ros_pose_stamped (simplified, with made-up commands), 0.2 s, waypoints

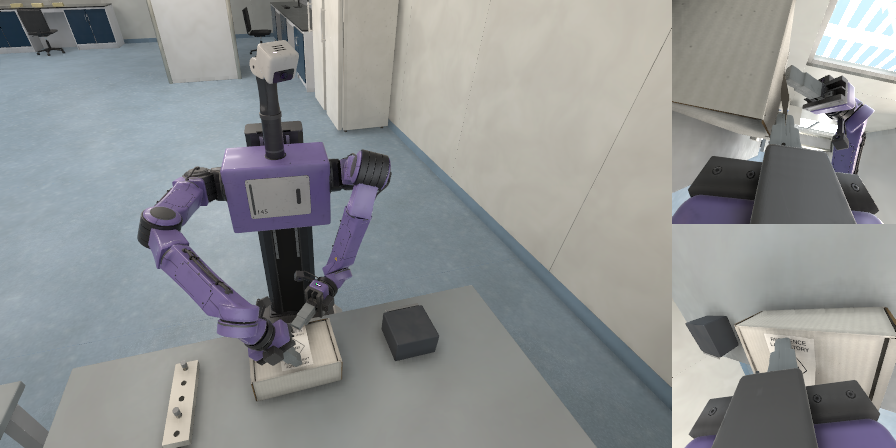R 610 11 100, -4 50 -86, 10 -86 -50, 0. L 513 23 101, 78 -63 -7, 6 -5 100, 0. Base. Camera 1100 36 867, -79 12 -60, 15 99 0
right_pose: {position: {x: 0.6103, y: 0.0106, z: 0.1001}, orientation: {x: -0.964, y: -0.053, z: 0.004, w: 0.261}}
right_gripper: {position: 0.0000}
left_pose: {position: {x: 0.5131, y: 0.0229, z: 0.1007}, orientation: {x: 0.660, y: 0.315, z: 0.294, w: 0.615}}
left_gripper: {position: 0.0001}
base: {forward: 0.0000, left: 0.0000, turn_left: 0.000}

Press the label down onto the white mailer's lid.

right_pose: {position: {x: 0.6108, y: 0.0102, z: 0.0949}, orientation: {x: -0.964, y: -0.053, z: 0.006, w: 0.260}}
left_pose: {position: {x: 0.5130, y: 0.0230, z: 0.1024}, orientation: {x: 0.661, y: 0.315, z: 0.293, w: 0.615}}
left_gripper: {position: 0.0000}
